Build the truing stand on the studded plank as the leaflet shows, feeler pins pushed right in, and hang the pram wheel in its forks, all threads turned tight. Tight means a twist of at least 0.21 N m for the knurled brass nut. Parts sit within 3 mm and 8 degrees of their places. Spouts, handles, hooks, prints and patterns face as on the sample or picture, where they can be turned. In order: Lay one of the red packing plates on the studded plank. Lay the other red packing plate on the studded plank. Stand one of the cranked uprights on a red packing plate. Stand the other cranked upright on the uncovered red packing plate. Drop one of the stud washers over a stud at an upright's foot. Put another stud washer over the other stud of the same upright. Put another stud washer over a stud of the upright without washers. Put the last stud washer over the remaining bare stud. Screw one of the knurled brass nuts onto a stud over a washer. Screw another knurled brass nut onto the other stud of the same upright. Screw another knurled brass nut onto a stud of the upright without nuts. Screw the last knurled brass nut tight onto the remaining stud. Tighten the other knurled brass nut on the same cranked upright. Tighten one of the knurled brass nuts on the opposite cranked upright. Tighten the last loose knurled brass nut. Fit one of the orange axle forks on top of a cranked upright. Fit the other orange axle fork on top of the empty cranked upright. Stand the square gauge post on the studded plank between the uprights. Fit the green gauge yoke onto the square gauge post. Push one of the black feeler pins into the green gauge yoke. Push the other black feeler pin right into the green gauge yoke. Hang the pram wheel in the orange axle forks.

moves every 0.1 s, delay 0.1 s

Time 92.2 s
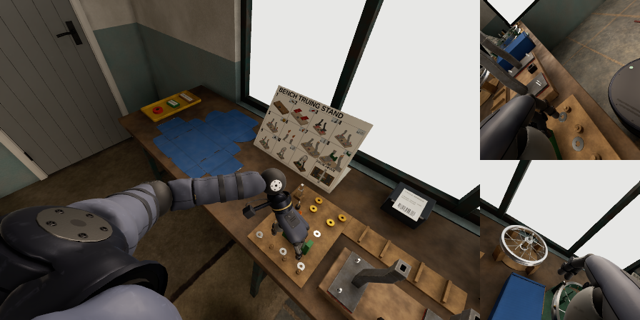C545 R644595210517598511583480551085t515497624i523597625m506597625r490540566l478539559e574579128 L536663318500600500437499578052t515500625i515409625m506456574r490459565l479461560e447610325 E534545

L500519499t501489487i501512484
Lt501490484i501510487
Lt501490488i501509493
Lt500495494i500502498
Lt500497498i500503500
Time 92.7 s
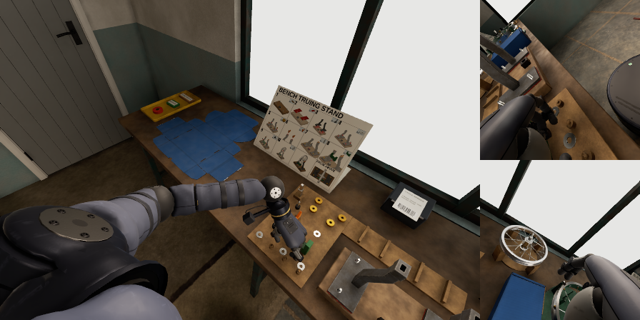C545 R644595210517598511583480551085t515497624i523597625m506597625r490540566l478539559e574579128 L537670318500600500437500578027t516483607i516426607m506456574r490459565l479461560e448612323 E534545

Li500501500
Lt500496499i500504499m500500499r500500499l500499499
L500500500t500498500i500501500m500501500r500500501l500499500
L500503500t500498500i500502500r500501500
L501511500500499499500t500501501i500499501r500500501
L501517499499499499500t501499500
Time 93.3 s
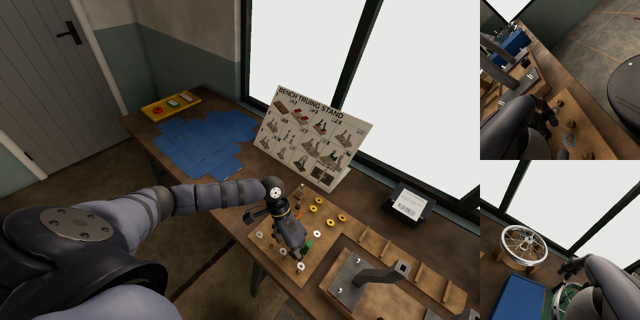C545 R644595210517598511583480551085t515497624i523597625m506597625r490540566l478539559e574579128 L537670318500600500437499578021t516479606i517429607m506457574r490460566l478461559e448612323 E534545

L500515499m500499500
L500509500t500499500
hold
hold
hold
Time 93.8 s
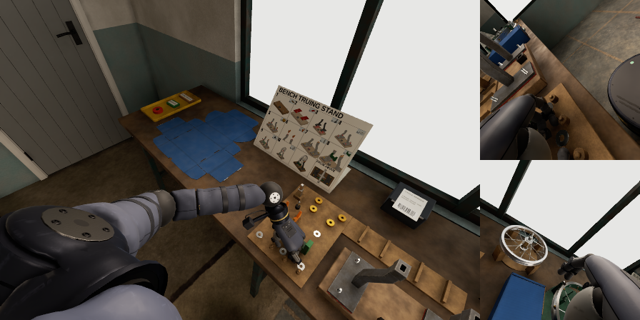C545 R644595210517598511583479551085t515497624i523597625m506597625r490540566l478539559e574579128 L537676318501600499437501577021t517478606i517429607m506456574r490459566l478460560e449614321 E534545

Lt500495500i500505500
hold
Lt501496500
L500501500t501498500i501504500
Li501504500
L500501500t500498500i500504500
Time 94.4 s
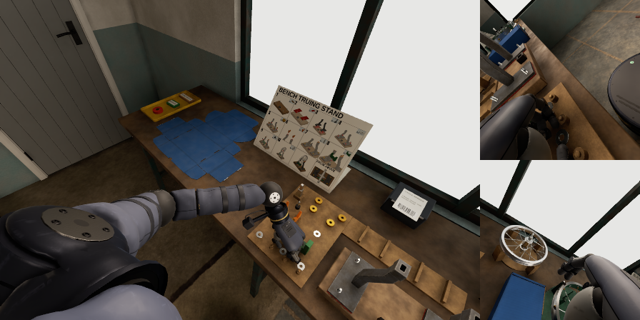C545 R644595210517598511583480551085t515497624i523597625m506597625r490540566l478539559e574579128 L537676318501600500437501577013t517473606i517434607m506456574r490459566l478460560e449614321 E534545

Lt500497500i500504500
Lt500496501i500504501
Li500502501
Lt500499499i500501499m500500499r500500499l501500499
Lt501497498i501503498m500500497r500500497l501500497
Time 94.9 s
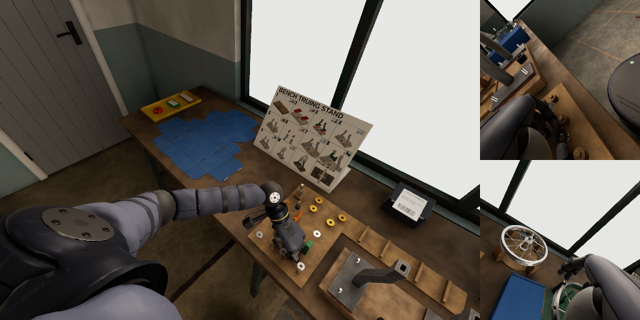C545 R644595210517598511583479551085t515497624i523597625m506597625r490540566l478539559e574579128 L537676318501600500437501577009t517471607i518438608m506456574r490459566l478460560e449614321 E534545

hold
Lt501496499i501505499m500500497r500500497
Lm500500497r500500497l500500498
hold
Lt500496498m500500497r500500497l500500498
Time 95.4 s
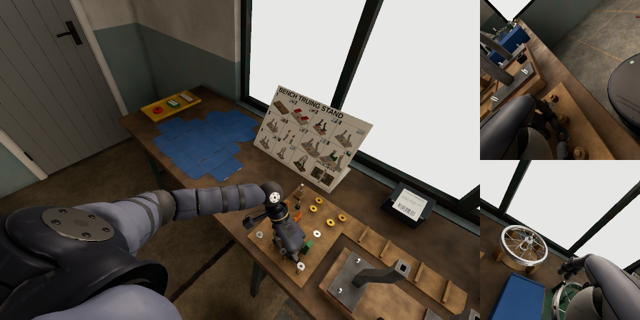C545 R644595210517598511583479551085t515497624i523597625m506597625r490540566l478539559e574579128 L537676318501600500437501577009t518471607i518437608m506456570r490460562l479460556e449614321 E534545

hold
L500496500m500500497r500499498l500499498
L500485500500499500500
L500471500500498500500m500499498r500499498l500499498
L500458499500496500500
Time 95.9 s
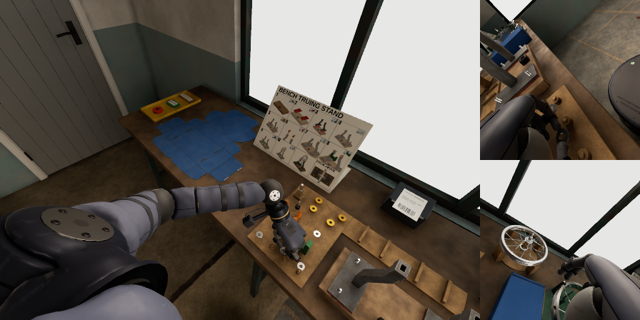C545 R644595210517598511583480551085t515497624i523597625m506597625r490540566l478539559e574579128 L537672318501600500436501577009t518470607i518437609m506456566r490459559l478459553e448614321 E534545

L501451499500494500500
L505449499500493500500
L512451498500492501500
L521455495499491501500
L531462493499491500500
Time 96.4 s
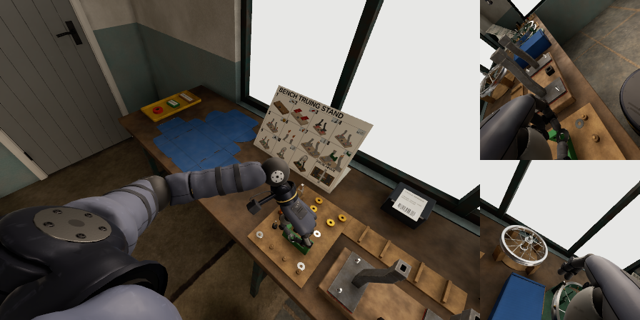C545 R644595210517598511583479551085t515497624i523597625m506597625r490540566l478539559e575579128 L540646317500600500427500568009t518470607i518437609m506455565r490459557l478459552e447608327 E534545

L540472492500491500500
L547482491500490500500i500506497r499499500
L550491490500490500500
L550499489500490500500
L550505489500490500500
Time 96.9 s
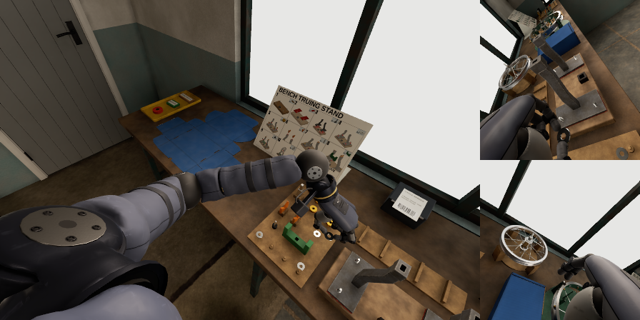C545 R644595210517598511583480551085t515497624i523597625m506597625r490540566l478539559e574579128 L563635313500600500416500554009t518470607i518438608m506455565r490458557l478459552e466606328 E534545

L548512490500490500500
L544521491500491500500
L537532493500492499500
L526541495501493499500
L515545497501495499500
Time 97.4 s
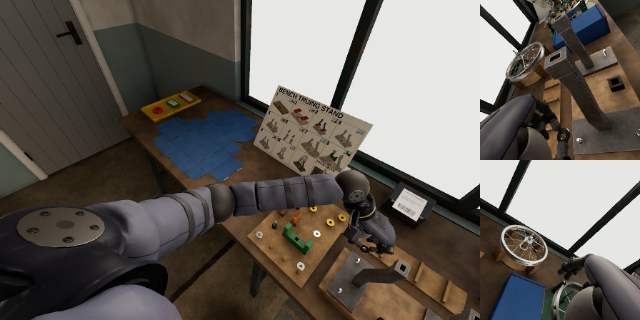C545 R644596210517598511583480551085t515497624i523597625m506597625r490540566l478539559e574579128 L586646308499600499408500540009t518470607i518438608m506455565r490458558l478459552e486608321 E534545

L506540499500497499500
L501530500500498500500
L499515500
hold
hold
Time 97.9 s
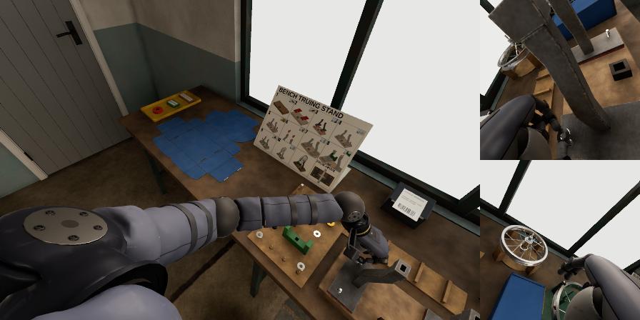C545 R644595210517598511583480551085t515497624i523597625m506597625r490540566l478539559e574579128 L589661307499600499407499536009t518470607i518438608m506455565r490458558l478459552e489612314 E534545

hold
L500501501
L500502503
L501503503
L501503502t498496498i501506497
L501502501
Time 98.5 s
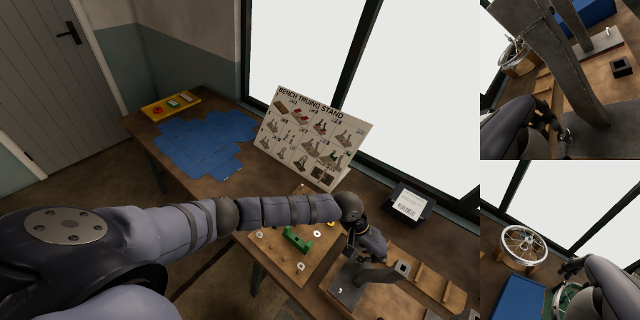C545 R644595210517598511583480551085t515497624i523597625m506597625r490540566l478539559e574579128 L589662308499600499407499535009t518470607i518438608m506455565r490458558l478459552e489612314 E534545

L499501501t499497498i501505497
Lt500498499i501504498m500501500r500500501l501500501
Lm500501502
L499501500r500500502l500501502
L499501499m500500502
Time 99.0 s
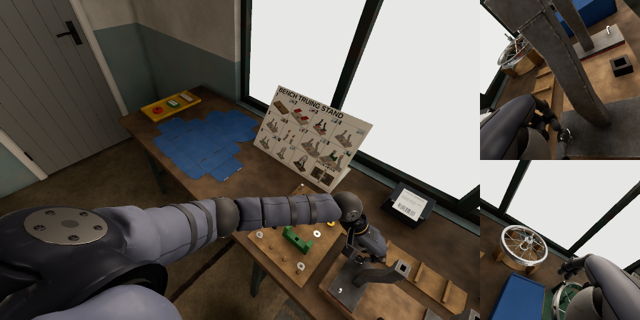C545 R644595210517598511583480551085t515497624i523597625m506597625r490540566l478539559e574579128 L589662308499600499407500536008t517470607i518438608m506456565r490458558l479459553e489612314 E534545

hold
L500500499
L501500499
hold
L501500500
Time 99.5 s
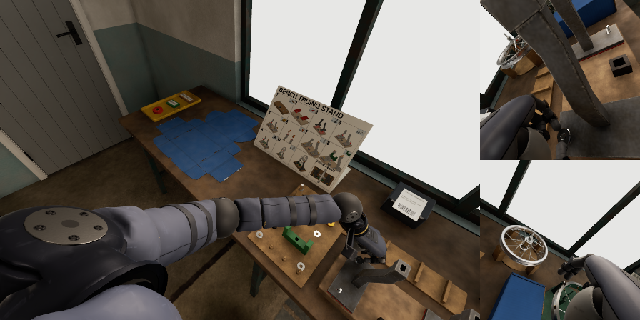C545 R644595210517598511583480551085t515497624i523597625m506597625r490540566l478539559e574579128 L589663308499600499407499536008t517470607i518438608m506456567r490458560l478460554e489612314 E534545

L501500501
hold
L500500501
hold
L499500500
